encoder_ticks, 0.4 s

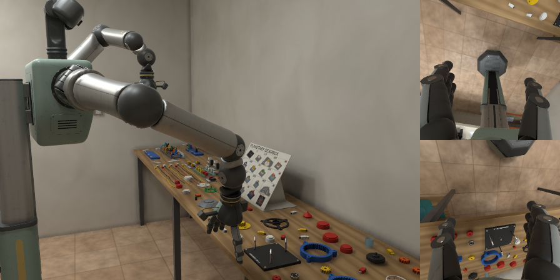R joints 49 84 -74 93 -58 8 12, 416 -502 135, 9 25 -96, 7 96 25, 126, tips 0 -75 145, 23 74 147, 0 74 147, -23 74 147. L joints 136 24 -106 120 -71 38 -84, 405 69 485, 0 0 -100, 0 -100 0, 126, tips 0 76 145, 23 -74 147, 0 -74 147, -23 -74 147. Torso joints 843. Base. Camera -147 -1324 602, 52 84 -15, 85 -52 -1
2602,2998,1208,3100,1388,2139,2186,126,0,-75,145,23,74,147,0,74,147,-23,74,147,3601,2322,841,3415,1237,2483,1097,126,0,76,145,23,-74,147,0,-74,147,-23,-74,147,843,0,0,2048

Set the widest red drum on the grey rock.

2768,2897,1019,3055,1377,2116,2165,126,0,-75,145,23,74,147,0,74,147,-23,74,147,3601,2321,841,3415,1237,2483,1098,126,0,76,145,23,-74,147,0,-74,147,-23,-74,147,843,0,0,2048
